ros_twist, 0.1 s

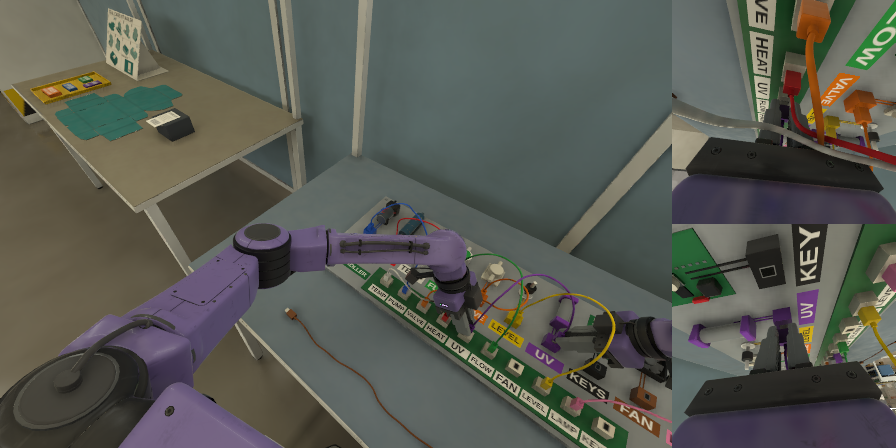R 568 -291 60, 12 49 -87, -97 25 0, 15. L 504 -92 60, -12 -48 -87, 97 -25 0, 15. Base. Camera 121 36 694, 61 30 -73, 45 -89 0

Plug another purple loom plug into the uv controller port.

right_twist: {linear: {x: 0.001, y: 0.002, z: -0.009}, angular: {x: 0.00, y: 0.00, z: 0.00}}
right_gripper: {position: 0.000}
left_twist: {linear: {x: 0.000, y: 0.002, z: -0.005}, angular: {x: 0.00, y: 0.00, z: 0.00}}
left_gripper: {position: 0.000}
cmd_vel: {linear: {x: 0.000, y: 0.000}, angular: {z: 0.00}}
